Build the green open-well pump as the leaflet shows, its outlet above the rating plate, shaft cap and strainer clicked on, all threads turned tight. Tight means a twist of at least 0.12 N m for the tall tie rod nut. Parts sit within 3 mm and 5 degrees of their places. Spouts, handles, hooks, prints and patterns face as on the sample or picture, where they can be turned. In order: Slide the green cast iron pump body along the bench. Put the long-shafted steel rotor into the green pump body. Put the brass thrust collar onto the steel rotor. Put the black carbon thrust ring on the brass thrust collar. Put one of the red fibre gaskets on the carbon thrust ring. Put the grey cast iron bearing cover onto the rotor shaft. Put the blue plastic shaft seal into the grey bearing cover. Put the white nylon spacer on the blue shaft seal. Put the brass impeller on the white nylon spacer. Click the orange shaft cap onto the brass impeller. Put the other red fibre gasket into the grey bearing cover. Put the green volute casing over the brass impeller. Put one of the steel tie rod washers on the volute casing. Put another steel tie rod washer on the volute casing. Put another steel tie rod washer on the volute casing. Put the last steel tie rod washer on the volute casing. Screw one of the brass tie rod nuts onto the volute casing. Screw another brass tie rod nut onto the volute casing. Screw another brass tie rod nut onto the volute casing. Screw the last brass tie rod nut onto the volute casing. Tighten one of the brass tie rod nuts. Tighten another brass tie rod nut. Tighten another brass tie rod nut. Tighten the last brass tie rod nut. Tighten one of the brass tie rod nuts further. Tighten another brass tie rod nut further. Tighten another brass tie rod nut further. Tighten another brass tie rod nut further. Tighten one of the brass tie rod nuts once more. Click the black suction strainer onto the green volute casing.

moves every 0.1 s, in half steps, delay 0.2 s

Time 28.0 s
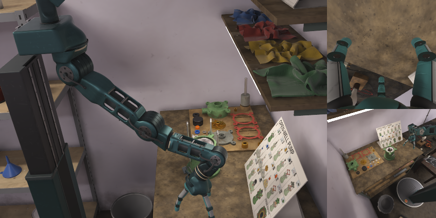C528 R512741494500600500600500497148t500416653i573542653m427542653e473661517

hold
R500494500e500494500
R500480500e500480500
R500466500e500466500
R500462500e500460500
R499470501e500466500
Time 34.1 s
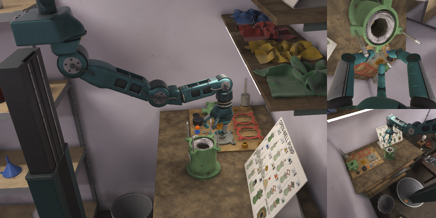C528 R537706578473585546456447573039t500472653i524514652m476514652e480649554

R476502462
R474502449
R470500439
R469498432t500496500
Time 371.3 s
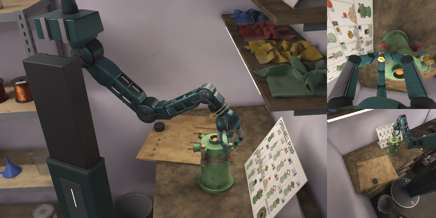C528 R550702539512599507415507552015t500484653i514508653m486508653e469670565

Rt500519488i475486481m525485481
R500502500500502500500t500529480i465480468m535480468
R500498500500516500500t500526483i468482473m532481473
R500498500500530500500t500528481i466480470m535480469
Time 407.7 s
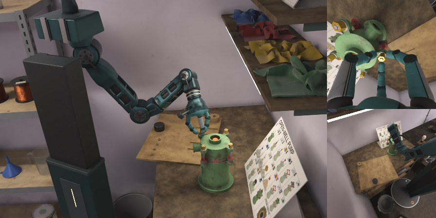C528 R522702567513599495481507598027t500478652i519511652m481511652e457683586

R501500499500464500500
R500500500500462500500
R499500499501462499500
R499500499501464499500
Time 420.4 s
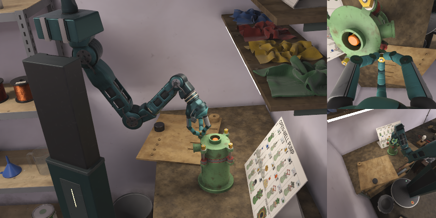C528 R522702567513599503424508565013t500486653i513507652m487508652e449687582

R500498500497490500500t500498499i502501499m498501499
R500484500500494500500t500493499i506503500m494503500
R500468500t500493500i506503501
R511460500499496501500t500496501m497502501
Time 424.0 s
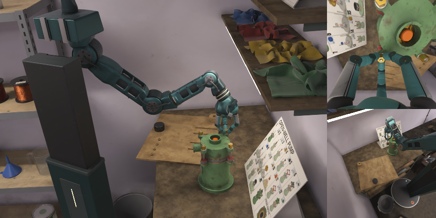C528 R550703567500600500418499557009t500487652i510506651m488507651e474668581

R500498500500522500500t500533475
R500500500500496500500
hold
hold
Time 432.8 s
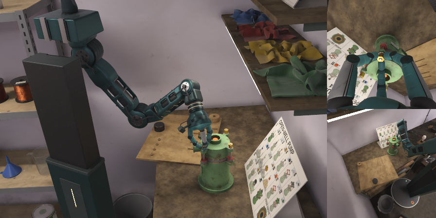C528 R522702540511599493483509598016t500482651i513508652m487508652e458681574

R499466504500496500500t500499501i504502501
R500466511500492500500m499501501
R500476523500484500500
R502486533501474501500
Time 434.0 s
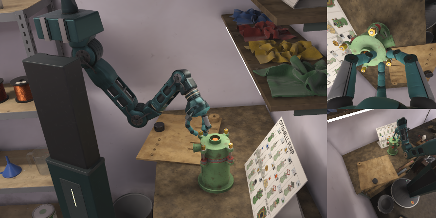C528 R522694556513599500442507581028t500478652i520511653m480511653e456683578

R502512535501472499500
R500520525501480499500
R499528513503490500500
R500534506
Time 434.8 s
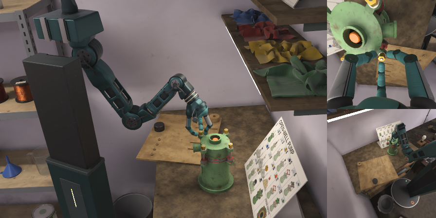C528 R522702567513599505421507562028t500478652i520511653m481511653e449687581

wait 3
Rt500504500i496497500m505497500
Rt500505500i495497500
Rt500505500i495497500m505497500
Rt500505500i495497500m505497500
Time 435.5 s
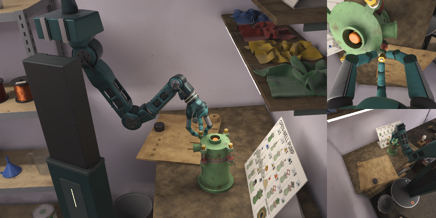C528 R522702567513599505422507562022t500481652i517510653m484509653e449687581

Rt500505500i495497500m505497500
Rt500505500i495497499m503498499
Rt500504498i493496496m507496496
Rt500516490i477487484m523487484
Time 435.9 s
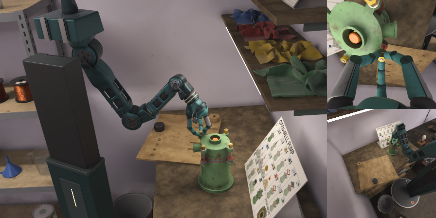C528 R522702567513599505422507562013t500486653i513508654m487508654e449687581

R500500500500504500500t500526482i466481472m534480471
R500498500499518499500t500527482i466480471m535480470
R500498500499530499500t500528480i464479467m537479466
R501510501501538501500t500530477i461477460m539478462
R503516500501538504500t500525481i461478462m537479465
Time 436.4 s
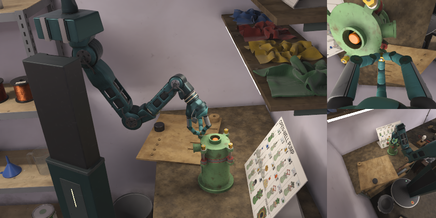C528 R522701567514599504425508565007t500489650i511507652m490506651e450686581

R504516501500540503500t500523484i465480468m534480470
R504516501500538503500t500520487i469482474m530482475
R506516500500528503500t500517489i472484478m528484478
R506518500500520503500t500518489i472484478m529483477
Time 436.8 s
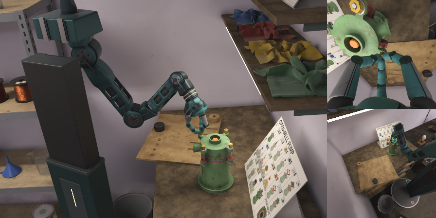C528 R522700567515599501443508582005t500492649i511506652m490506651e452685583

R506518500500518503500t500519488i472484477m530483476
R507518499500516503500t500498503i499500502m502499501
R507518499500516503500t500504498i491495495m511493494
R507518499500518503500t500516490i478487484m525486481
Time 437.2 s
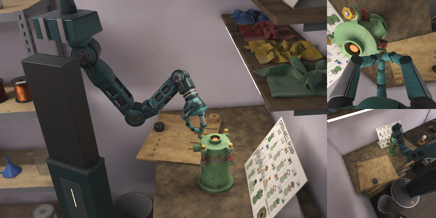C528 R522700567516599499457508590005t500491650i509505650m489506652e454684584

R508520500500526503500t500512492i482489487m521488485
R508518500500536503500t500514492i480488487m523487484
R508518500500540503500t500515491i479488486m524486483
R508518497500538503500t500516490i478488485m525486482
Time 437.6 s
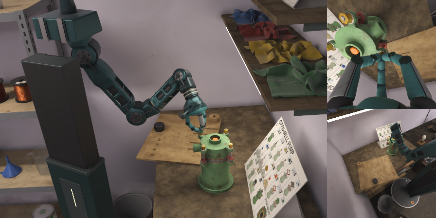C528 R521700567515599497467508594005t500491650i509505650m489506652e455684585

R508520497501538501500t500514492i481489488m521488485
R507518496501534501500t500510495i486492492m516491490
R507518496500520503500t500506497i491495496m511494494
R506518494t500502499i496498498m506497497
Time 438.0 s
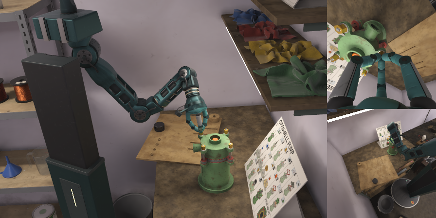C528 R522700568514599494493507600004t500490651i509505650m491505651e459681587

Rm505497498
hold
R504516496t500501500i497498499
R503512497t500496501i501501501m499500500
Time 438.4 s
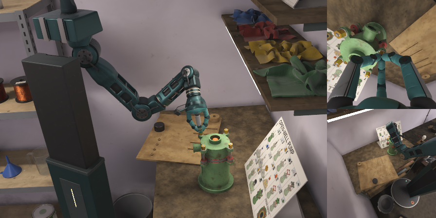C528 R522700568513599493502507600004t500490650i509505650m491505651e460680587

R503506497500498500500t500490502i508505502m492504501
R501500499t500487502i511506502m489506501
R500494500t500489502m490506502
Ri506503501
R499496501499500499500
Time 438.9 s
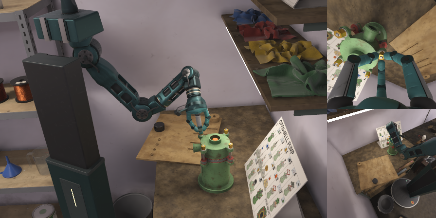C528 R522700567513599493501507600018t500482652i515509652m485508651e460681587

hold
hold
hold
hold
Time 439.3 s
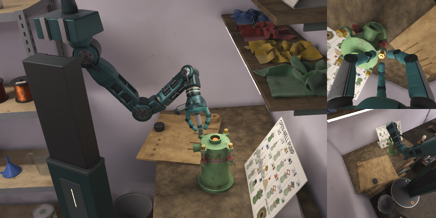C528 R522699568514599492501508600030t500476653i520512652m480511653e460681587

R499496499500484500500t500501500i499499500m501500500
R499492499500470500500
R497492500500470500500
R499494499500480500500
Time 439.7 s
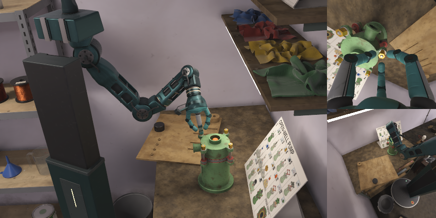C528 R522699568514599493498508600030t500477653i520512653m480511653e460681587

R500496500501480501500
R500498500500474503500
R500498500499468501500
R499498499500464500500
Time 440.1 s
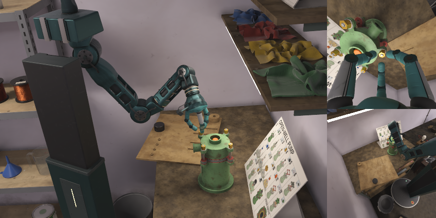C528 R522697568514599496477507597028t500477653i519511652m481511653e457682586

R500498497500464500500
R500498497501464501500
R501500499501464501500
R501500499500464500500
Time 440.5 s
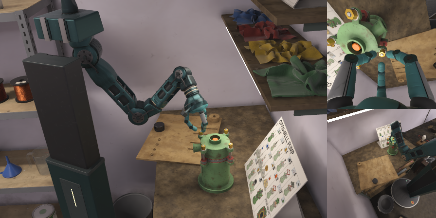C528 R522697567514599499456507589028t500477653i519511652m481511653e455683584

R500500500500464500500
R499502499500466500500
R499506499501474499500
R500512500501482499500
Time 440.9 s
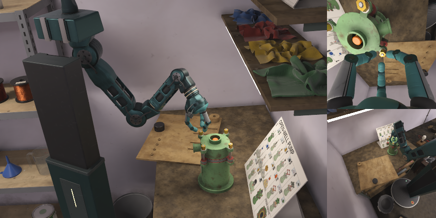C528 R522697567513599503434507575028t500477653i519511652m481511653e454684582

R500524500500490500500
R500532500
R499524501
hold
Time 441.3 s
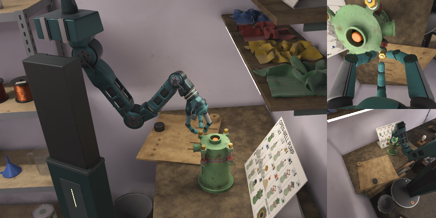C528 R522700567513599505424507564028t500477653i519511652m481511653e451686581

hold
hold
hold
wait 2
Rt500506500i496497500m505497500
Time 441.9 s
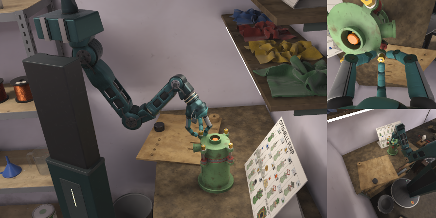C528 R522703567513599505424507564028t500477653i519511652m481511653e449687581

hold
Rt500506500i495497500m505497500
Rt500506500i495497500m505497500
Rt500506500i495497500m505497500
Rt500501500i495497500m505497500
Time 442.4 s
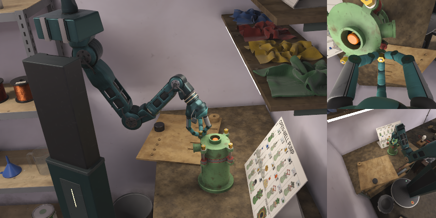C528 R522703567513599505424507564016t500484653i515508653m486508653e449687581

Rt500508495i491495494m510494494
Rt500520488i476486483m524486482
R500502500500508500500t500528482i469482473m532482472
R500498500500522500500m531482474
R500498500500532500500t500527482i467481472m532481472
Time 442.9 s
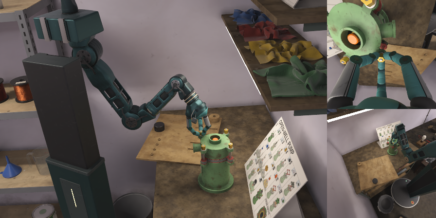C528 R522703567513599505424506564010t500486652i512507652m489507653e449687581

R501512501501536501500t500533475i462478462m538478463
R501520501500538503500t500527481i465480467m536479467
R503522503501538504500t500524484i468482473m533481472
R504522501501534504500t500520487i472484478m530483476
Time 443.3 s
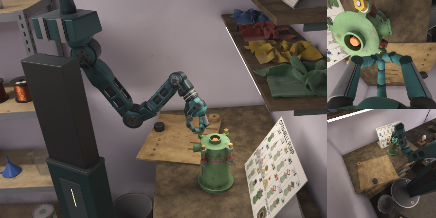C528 R522700567515599502437508577004t500492650i510506650m490506651e451686583

R504522501500526503500i473484478m529483476
R506522503500520503500i472484477m530482475
R506522503500516503500t500521486m531482474
R506522503501516504500t500522485i471483476m532482473
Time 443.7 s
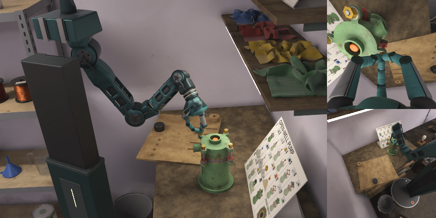C528 R522700567515599499454508588005t500491650i509505650m489506652e453685584

R506522500501516504500t500523484i470483475m533481472
R506522500500520503500t500520487i474485480m529483477
R507522501500530503500t500516490i478487484m525486482
R507522501501528501500t500512493i483490489m520488487
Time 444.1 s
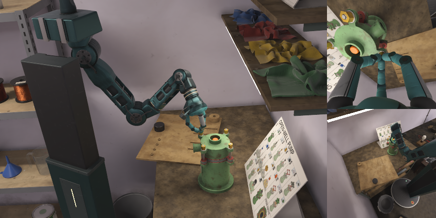C528 R522700567515599498462507592005t500491650i509505650m489506652e455684585

R506522500501518501500t500509496i488493493m515491491
Rt500505498i493496497m509495495
Rt500502499i497498499m506497497
hold
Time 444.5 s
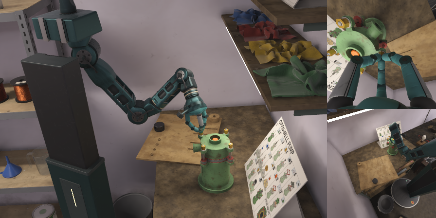C528 R521700567515599497477507597005t500490650i509505650m489506651e456683586

R507522499501508504500
R507520499501522504500
R507520499500532503500t500502500
R507520499500534503500
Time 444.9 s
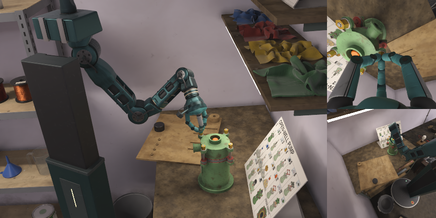C528 R521700568515599496480507598005t500490650i509505650m489506651e457683586

R506520497500528503500
R504520499
hold
hold
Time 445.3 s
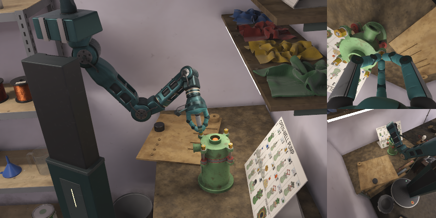C528 R522700568513599493501507600004t500491650i509505650m490506651e460681587

R504516499t500499500i498499500m503498499
R503512500t500494501i503501501m498501500
R503508497t500489502i508505502m492504501
R503504497501498501500t500487503i510506503m490506502
R501498499500486503500
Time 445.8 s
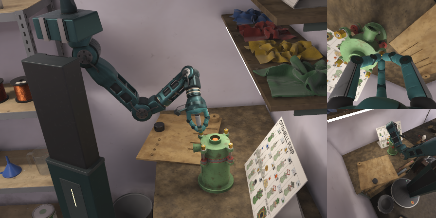C528 R522700568513599493503507600005t500490650i510506650m490506650e460680587

R499496501499472504500
R496498501499466507500
R499502501499464507500
R501502499500464506500
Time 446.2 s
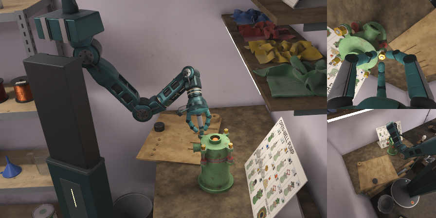C528 R522700567511599494493507600027t500478653i519511653m481511652e460681587

R504504499500464506500
R501504499500464506500
R500504500500466506500
R500504500501466504500
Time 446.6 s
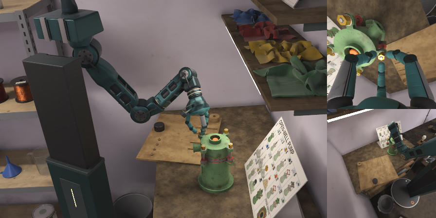C528 R522700567507600496467506594028t500478653i519511653m481511652e458682586

R501504499501464504500
R501506499501464504500
R501506499501464504500
R501506499501464504500
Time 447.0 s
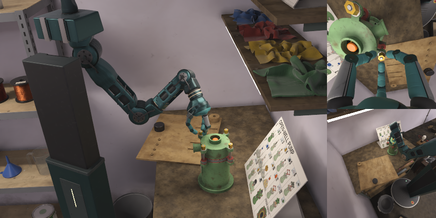C528 R522701567504600498444504583028t500478653i519511653m481511652e456683584

R500504500501468504500
R500502500501480501500
hold
hold
